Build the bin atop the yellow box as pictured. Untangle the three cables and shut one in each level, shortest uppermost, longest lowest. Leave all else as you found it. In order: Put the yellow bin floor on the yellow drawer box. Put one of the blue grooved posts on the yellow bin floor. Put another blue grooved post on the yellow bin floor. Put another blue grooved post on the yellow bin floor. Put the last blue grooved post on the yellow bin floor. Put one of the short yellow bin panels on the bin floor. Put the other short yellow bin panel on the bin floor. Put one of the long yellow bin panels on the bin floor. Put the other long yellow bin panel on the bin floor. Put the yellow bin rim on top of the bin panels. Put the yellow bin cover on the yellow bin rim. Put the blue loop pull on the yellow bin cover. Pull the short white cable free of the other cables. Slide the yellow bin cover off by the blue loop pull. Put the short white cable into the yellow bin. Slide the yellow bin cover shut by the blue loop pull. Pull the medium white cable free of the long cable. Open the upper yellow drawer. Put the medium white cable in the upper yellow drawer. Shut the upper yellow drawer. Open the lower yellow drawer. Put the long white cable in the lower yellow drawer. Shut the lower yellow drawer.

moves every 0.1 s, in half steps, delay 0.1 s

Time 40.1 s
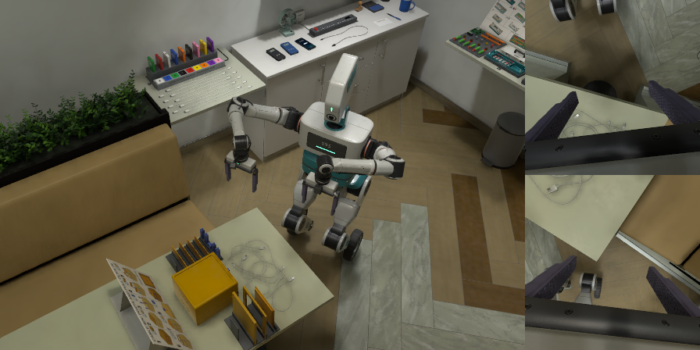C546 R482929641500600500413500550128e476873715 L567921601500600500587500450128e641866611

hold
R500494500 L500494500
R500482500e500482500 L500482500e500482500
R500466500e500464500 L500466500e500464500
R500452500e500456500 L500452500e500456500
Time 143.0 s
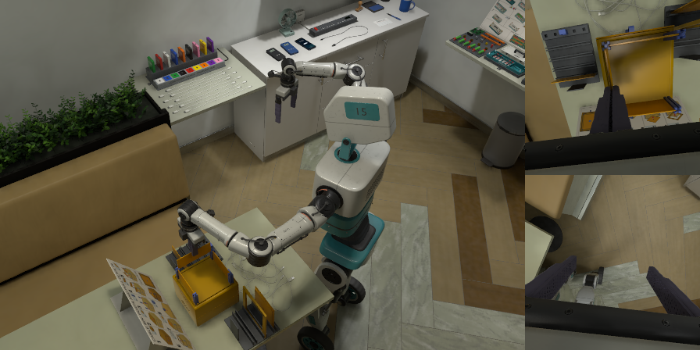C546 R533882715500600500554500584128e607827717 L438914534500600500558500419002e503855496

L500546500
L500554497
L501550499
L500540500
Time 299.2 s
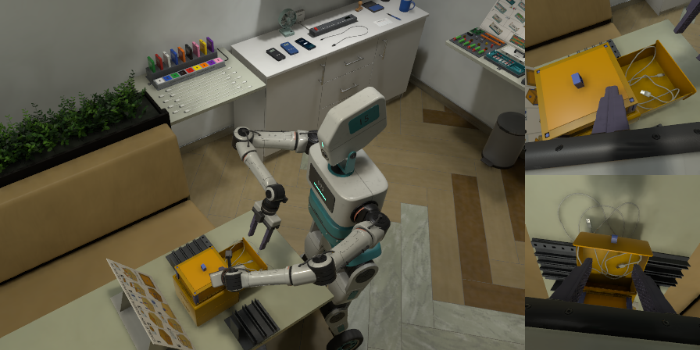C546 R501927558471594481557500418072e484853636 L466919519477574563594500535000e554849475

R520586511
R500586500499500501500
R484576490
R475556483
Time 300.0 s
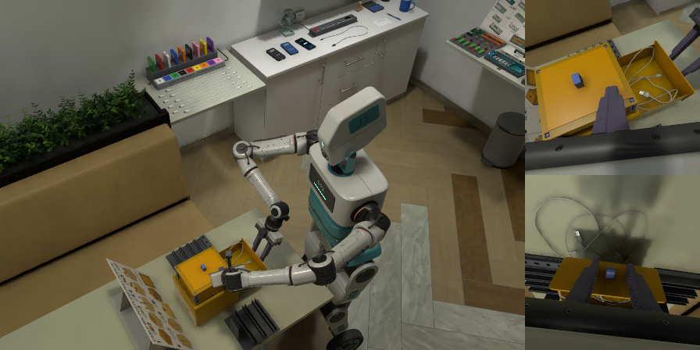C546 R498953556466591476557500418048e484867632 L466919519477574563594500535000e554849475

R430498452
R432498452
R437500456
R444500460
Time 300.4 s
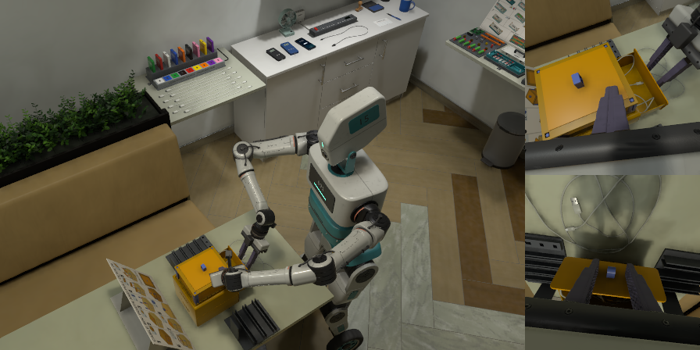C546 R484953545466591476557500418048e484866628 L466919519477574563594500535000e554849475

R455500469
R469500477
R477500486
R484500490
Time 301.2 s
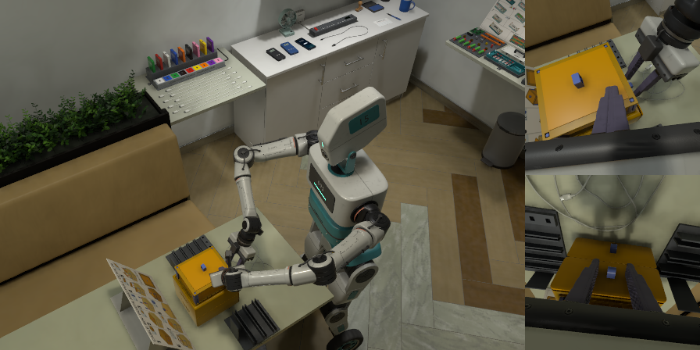C546 R472953537466591476557500418048e485867624 L466919519477574563594500535000e554849475

R528476520e496476513
R552458536
R539468528
R514490511
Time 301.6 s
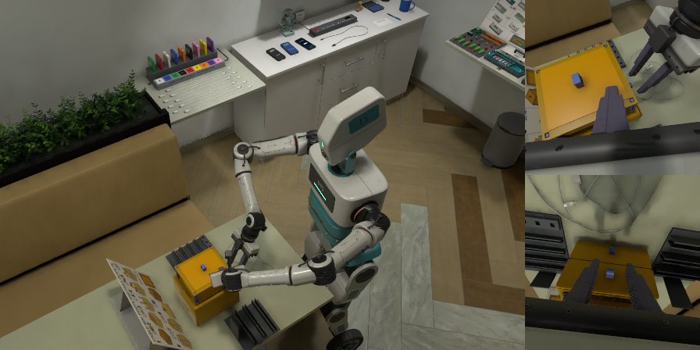C546 R477948541465590475557500418048e484863627 L466919519477574563594500535000e554849475

hold
hold
R514534509494500497492
R524566513490500496500
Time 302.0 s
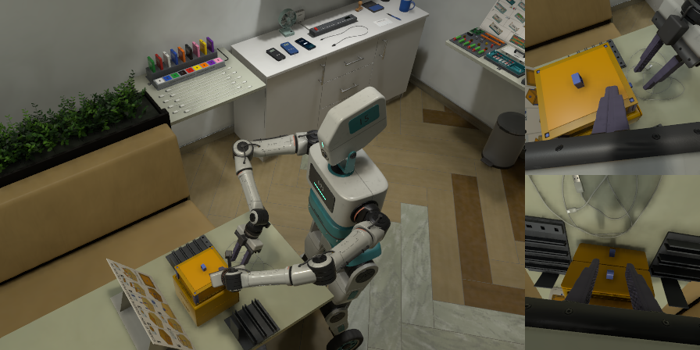C546 R479947542465590475557499418048e484864629 L466919519477574563594500535000e554849475

R494572497497498500500
R456562473507498504500
R455558472
R470552481503500500500
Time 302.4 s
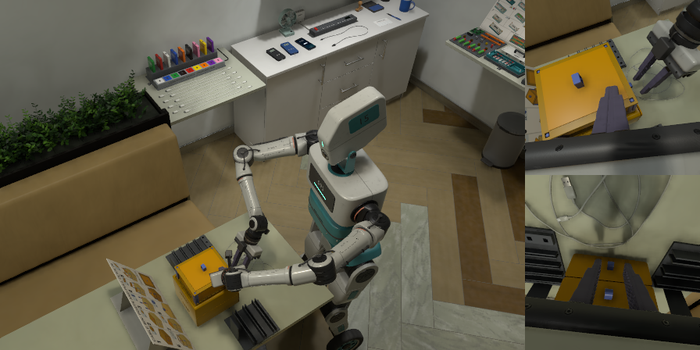C546 R477960541466590474557499418040e485871626 L466919519477574563594500535000e554849475

R483540489e507518482
R489528491500500500460
R493514496
hold
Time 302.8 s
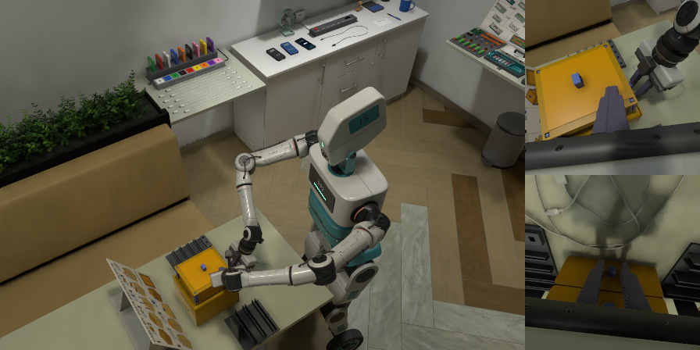C546 R472969538465591476557500418014e487876621 L466919519477574563594500535000e554849475

hold
R504504501
R514502509
R530502521
R549502536
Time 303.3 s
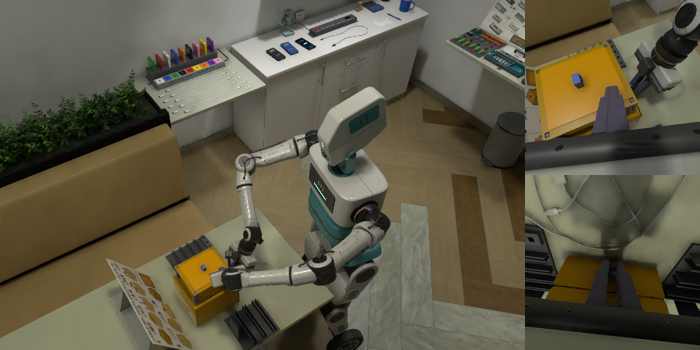C546 R473969538465591476557500418014e487876622 L466919519477574563594500535000e554849475

R565502546
R572502550e494500528
R573502551e496500524
R573502551e497504523
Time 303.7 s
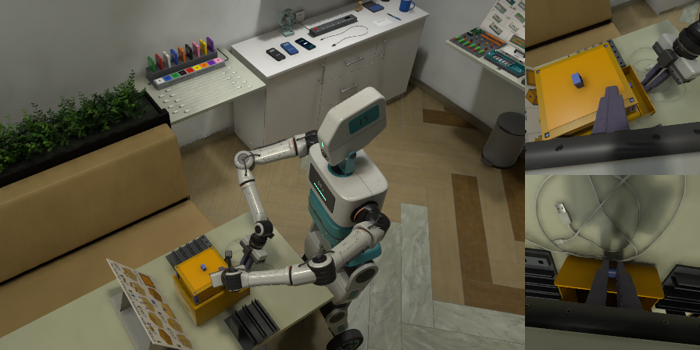C546 R485969547464590475557500418014e486876628 L466919519477574563594500535000e554849475

R569502550
R556502540
R539502528503498497522
R521502516
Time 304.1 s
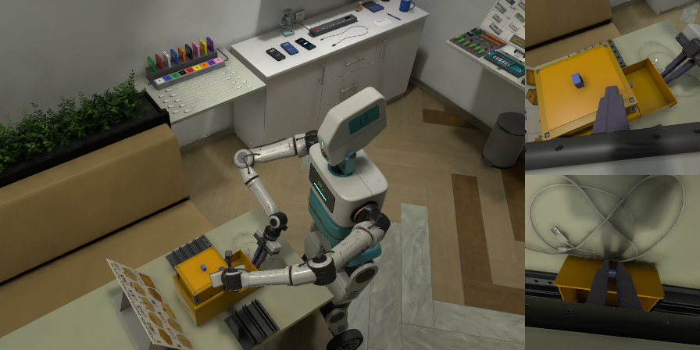C546 R499969557464590475557500418014e486879632 L466919519477574563594500535000e554849475

hold
hold
R500496500
R507470504
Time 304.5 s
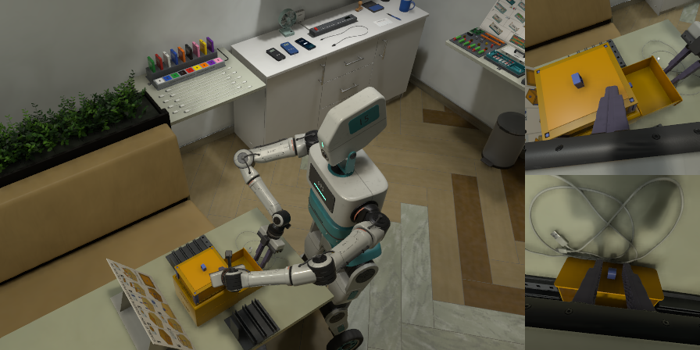C546 R502970559465591476558500418036e486879632 L466919519477574563594500535000e554849475

R514440514500500500540e491464508
R517416531501502499540e487446524
R515404544503502497540e487436538
R514398551503502497540e491432545
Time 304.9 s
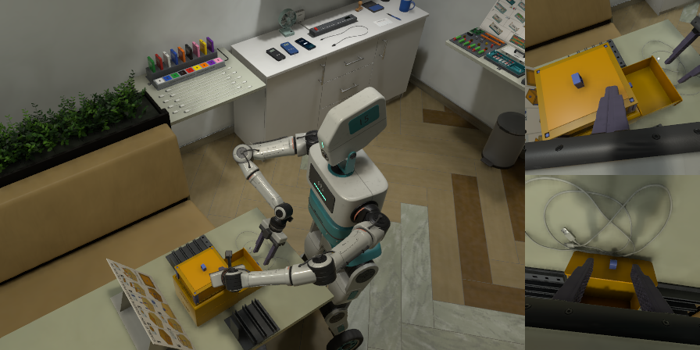C546 R505958562466591476558500418076e484872635 L466919519477574563594500535000e554849475

R514396551503502497532e497434548 Le500502500
R514396551e503432548
R513404547503502497500e505436548
R507442530e507460527
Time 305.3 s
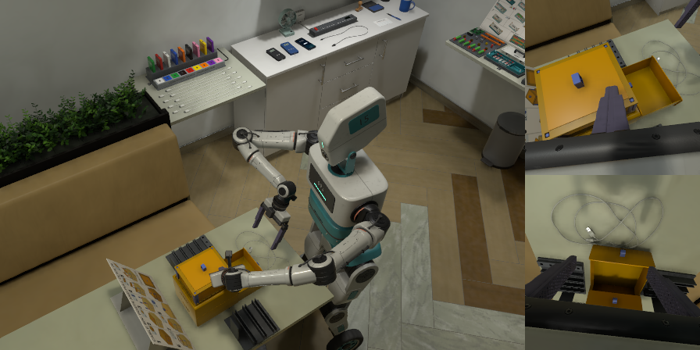C546 R508935573467592477557500418128e483858646 L466919519477574563594500535000e554849475

R501482510
hold
R499500499
R501508496500502497496
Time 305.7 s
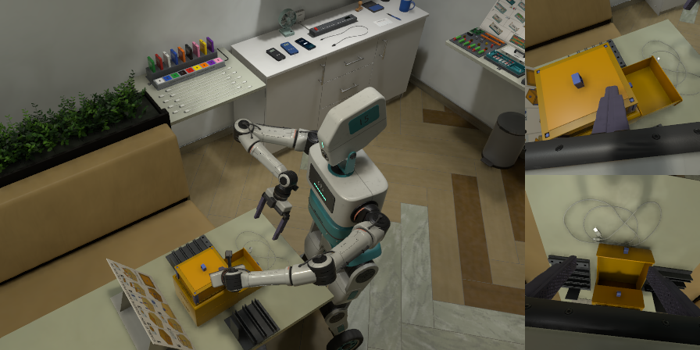C546 R509928577468592478556500417128e484853650 L466919519477574563594500535000e554849475

R504548476506512483500
R510592456513524468500
R516612445517530463500
R516612445517532463500e505570428
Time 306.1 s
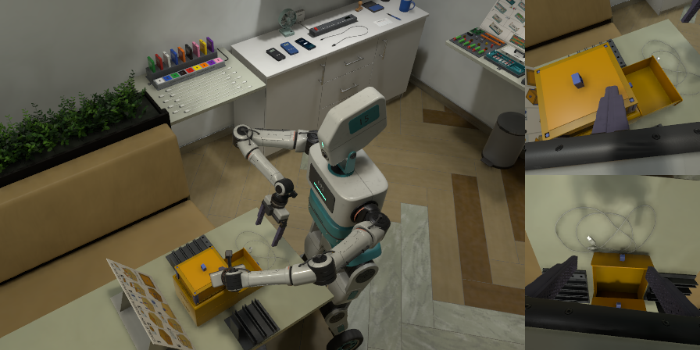C546 R510938572478596485548498412124e483859643 L466919519477574563594500535000e554849475

R513608453516526470500e509564441
R509602466511520477500e514564452
R504598482506512489500
R501588493
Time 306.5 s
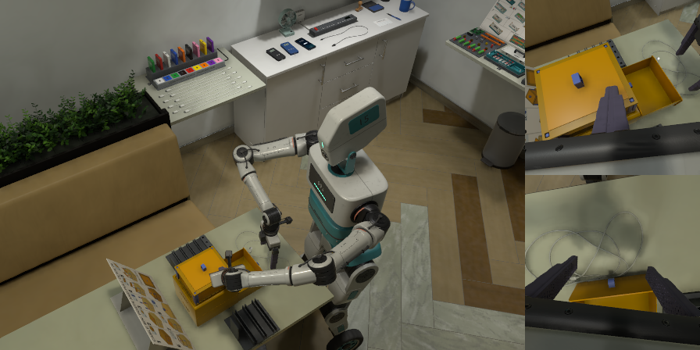C546 R513964562500600501528501404124e486877628 L466919519477574563594500535000e554849475

R500566500
R499540499497498500460
R499520499499498501460
R499506499500500500460
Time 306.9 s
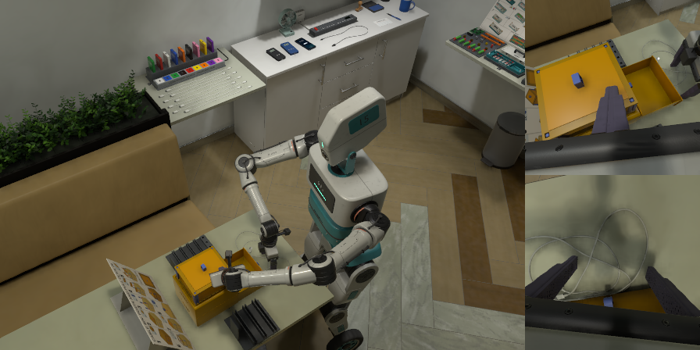C546 R513976562500600500528500404124e488883627 L466919519477574563594500535000e554849475

R500500500
R500500500500500500460
R500500500500500500490
R500500500500500500490
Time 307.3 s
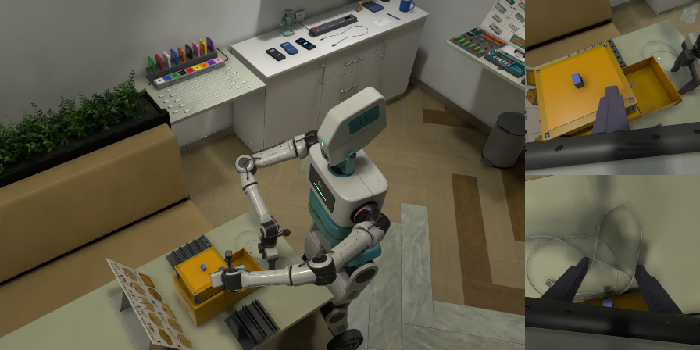C546 R513977562500600500528500404084e488883627 L466919519477574563594500535000e554849475

R500500500500500500490
R500500500500500500490
R500500500500500500460
R499500499500500500490
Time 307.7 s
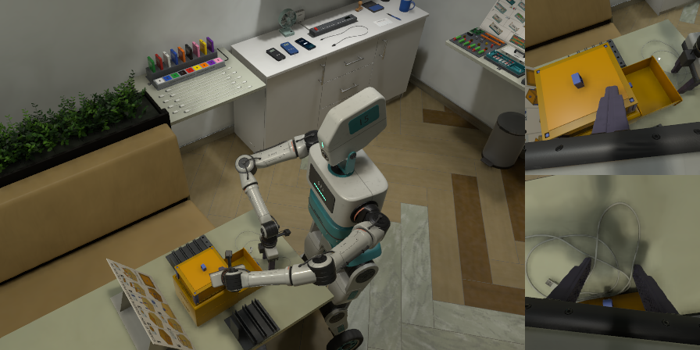C546 R513977562500600500528500404074e488883627 L466919519477574563594500535000e554849475

R499500499500500500490
R500500500500500500490
R500500500500500500490
R499500501500500500490
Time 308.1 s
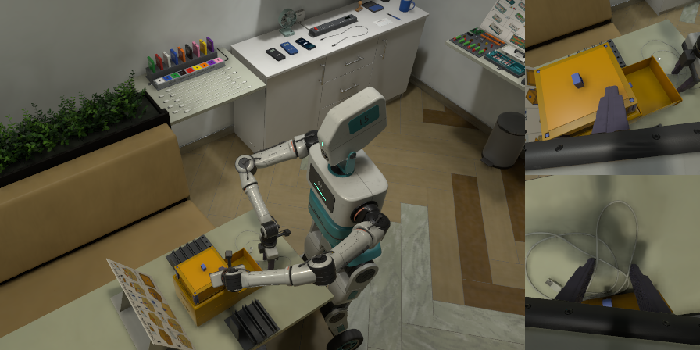C546 R513977562500600500528500404064e488883627 L466919519477574563594500535000e554849475

R499500501500500500490
R499500499500500500490
R499502499500500500490
R500500500500500500490
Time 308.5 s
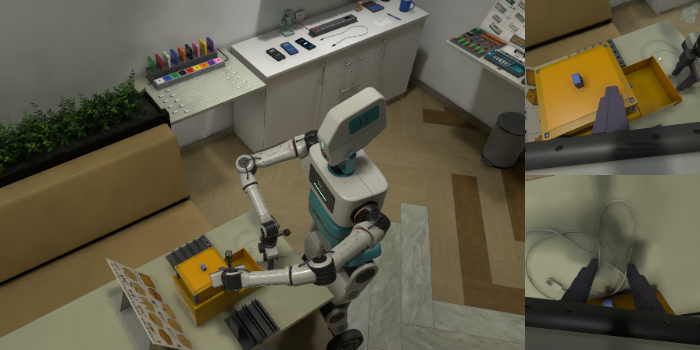C546 R513977562500600500528500404054e488883627 L466919519477574563594500535000e554849475

R500500500500500500490
R500500500500500500490
R500502500500500500490
R500500500500500500490
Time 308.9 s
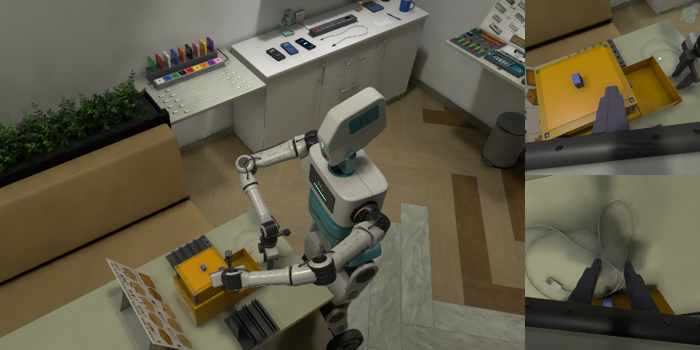C546 R513977562500600500528500404034e488883627 L466919519477574563594500535000e554849475

R500500500500500500490
R500500500500500500490
R500502500500500500490
R500502500500500500491
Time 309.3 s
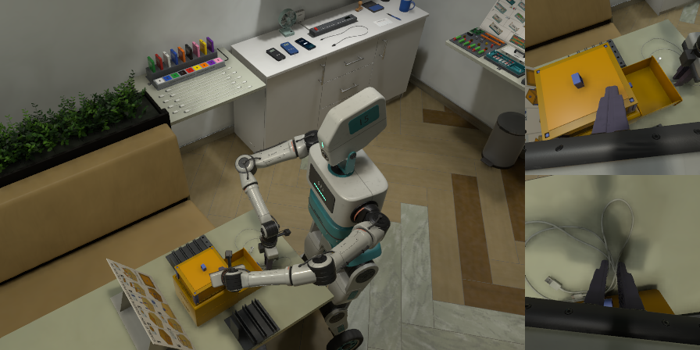C546 R513977562500600500528500404018e488883627 L466919519477574563594500535000e554849475

R500500500500500500494
hold
hold
hold
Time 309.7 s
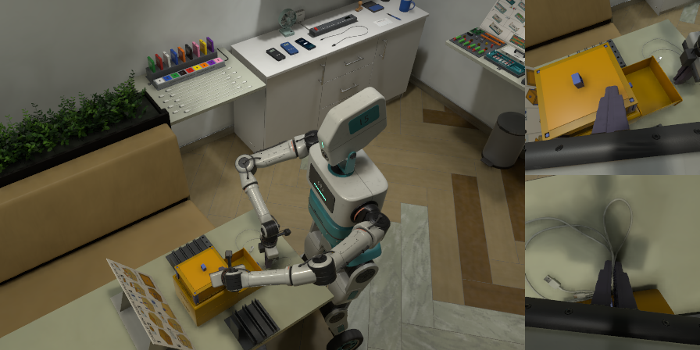C546 R513976562500600500528500404005e488883627 L466919519477574563594500535000e554849475

hold
R499502499500500500490
hold
hold
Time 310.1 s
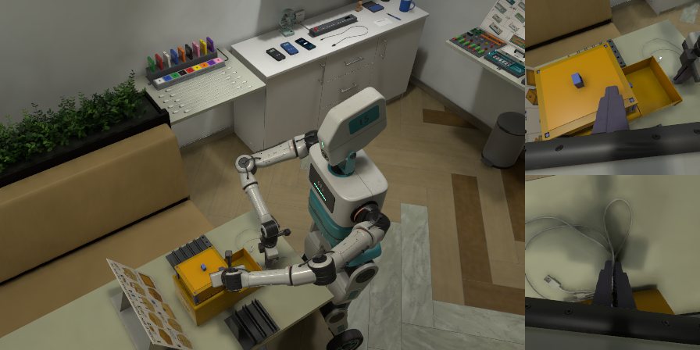C546 R513976562500600500528500404004e488883627 L466919519477574563594500535000e554849475

hold
R508482511
R517460520
R518450524
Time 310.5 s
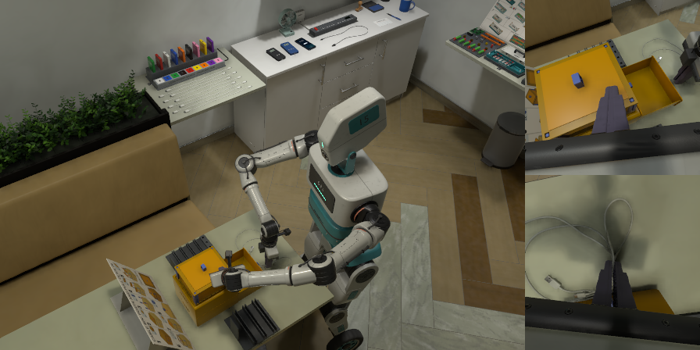C546 R514975563500600500528500404004e487882628 L466919519477574563594500535000e554849475

R514446523
R507428521500506500500e489456520
R501408518497514503500e487444524
R494396517496516504500e490438527
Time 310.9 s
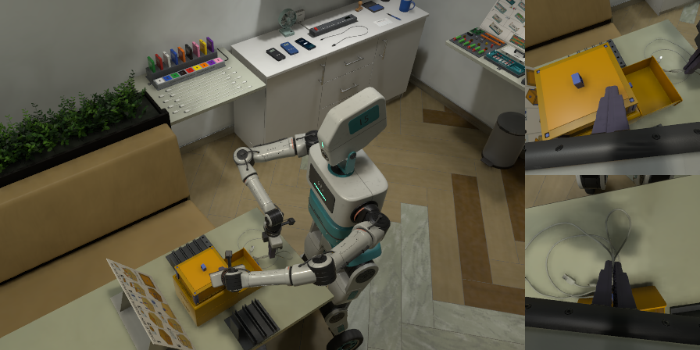C546 R517962567499600499526499404004e485875633 L466919519477574563594500535000e554849475

R490394516497516506500
R489392514497518506500
R489392514497518503500
R487394510497520503500
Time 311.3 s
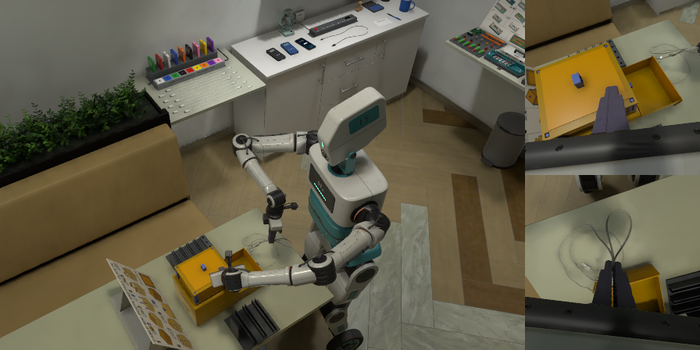C546 R515939571494600496514497401004e483862639 L466919519477574563594500535000e554849475

R483394506496524504500
R482392501494526506500
R479392498493528504500
R477394497494528503500e513438513
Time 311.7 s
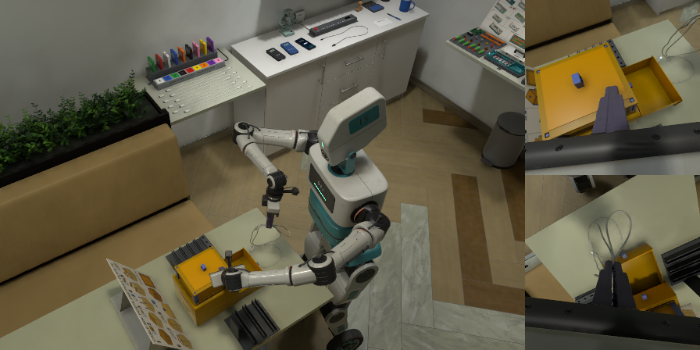C546 R512915573490599493497493400004e484850644 L466919519477574563594500535000e554849475

R476396496493530501500
R473406484489534503500
R469418472484540504500
R465432459480546503500
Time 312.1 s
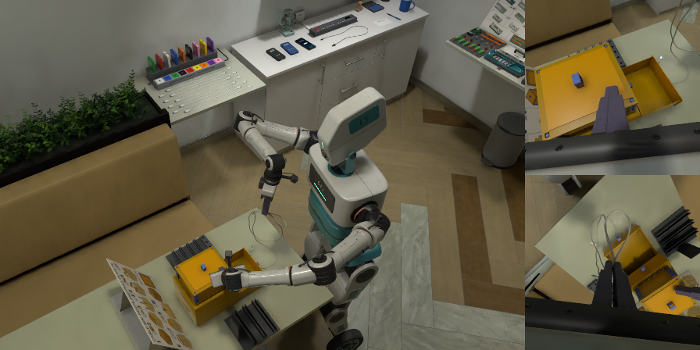C546 R507893571486598489474486404004e487838646 L466919519477574563594500535000e554849475

R462444450476550501500
R456454445475550500500
R455464443476542501500
R452478446486524503500
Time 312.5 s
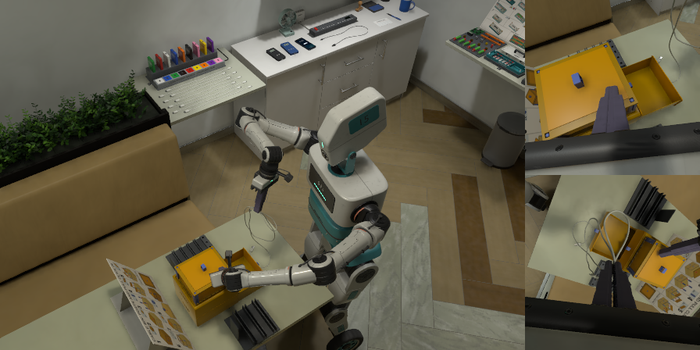C546 R499879561480596480442472423004e489832644 L466919519477574563594500535000e554849475

R452488449496508501500
R451496453
R454500456499500501500
R470502473
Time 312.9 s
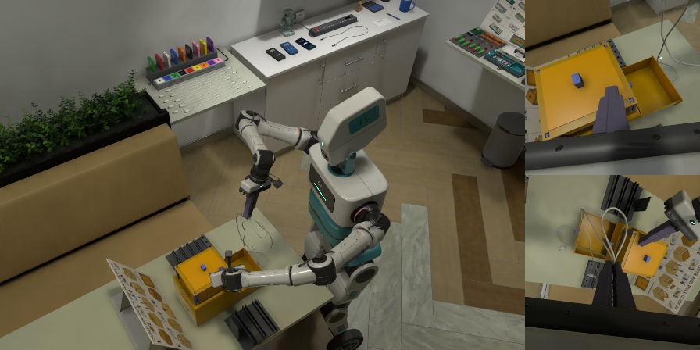C546 R489876550477595477434468432004e489831637 L466919519477574563594500535000e554849475

hold
hold
R500500500
hold
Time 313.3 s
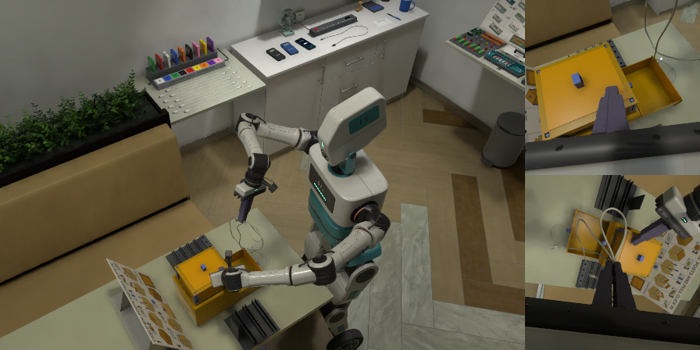C546 R485876547476594476435466432004e489832634 L466919519477574563594500535000e554849475

hold
hold
hold
R500492503499500501500
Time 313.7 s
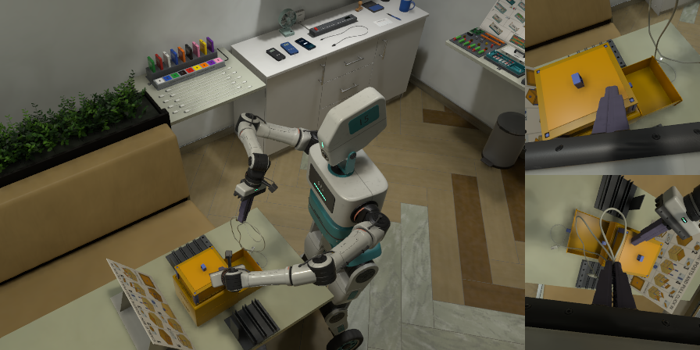C546 R485876547477594476435466432004e489832634 L466919519477574563594500535000e554849475

R510458516491500508500
R520420531483500514500
R525398537479500518500
R521394533480500520500
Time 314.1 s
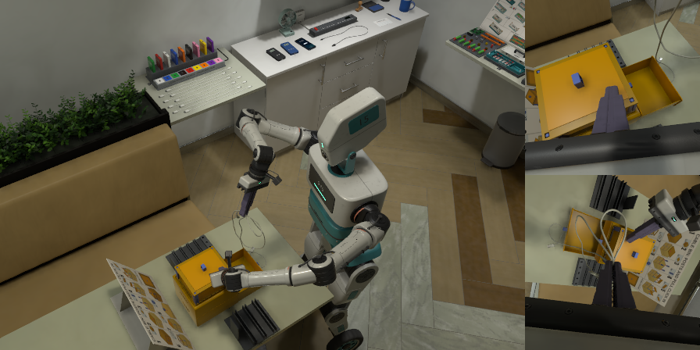C546 R487867550471591470437458435004e490828640 L466919519477574563594500535000e554849475

R517392523480500520500
R513390513479500521500e528458534
R508386509477500523500
R506384506477500523500
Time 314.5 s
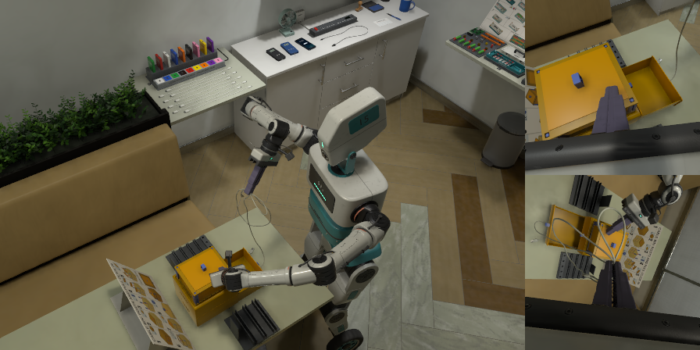C546 R491843555458579456445439443003e495820649 L466919519477574563594500535000e554849475

R503384503477500523500
R504382501477500523500
R503382500476500521500
R500382497476500521500
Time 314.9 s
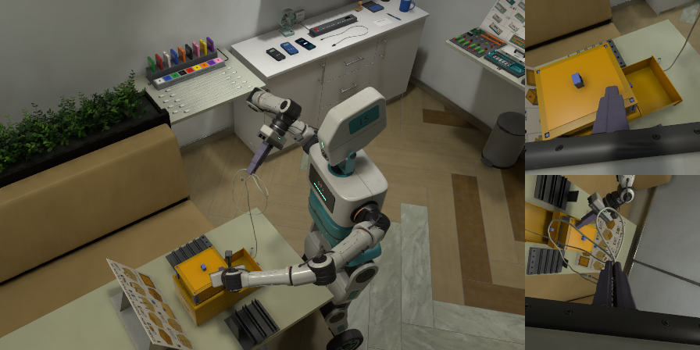C546 R493818557446563444457422455003e501813653 L466919519477574563594500535000e554849475

R493384484476500524500
R486388469474500525500
R479394450474500525500
R475406443477500523500
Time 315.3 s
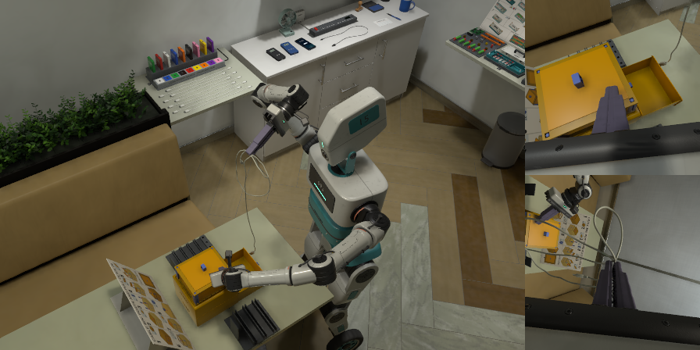C546 R492792553437542435471409470003e506807652 L466919519477574563594500535000e554849475

R483442460484500515500e509488483
hold
hold
hold
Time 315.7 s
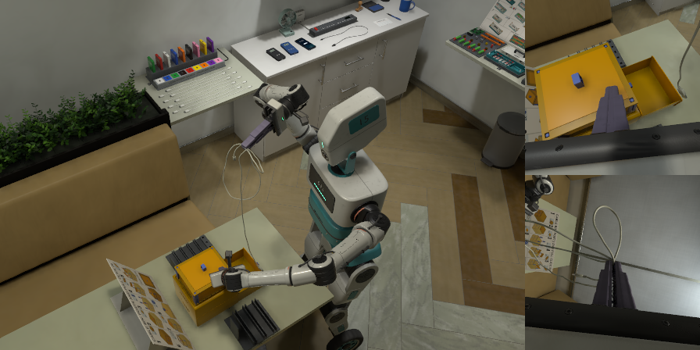C546 R489779545433527431481404480003e508804648 L466919519477574563594500535000e554849475

hold
hold
hold
hold
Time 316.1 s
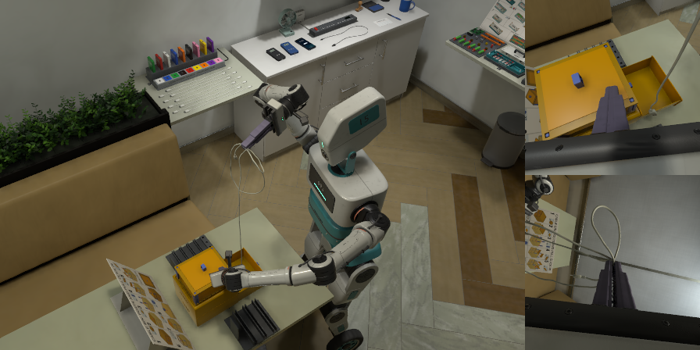C546 R489779546433527431481404481003e508805648 L466919519477574563594500535000e554849475

hold
hold
hold
R490540501510500490500
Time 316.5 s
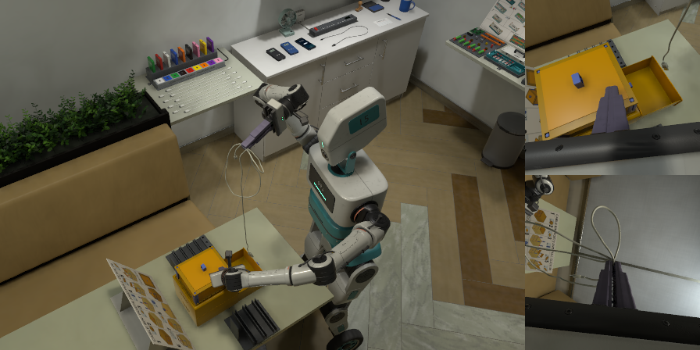C546 R489780546433527431481404480003e508805648 L466919519477574563594500535000e554849475

R480582503518500482500
R477598503523500477500
R484600501523500477500
R492598497521500479500
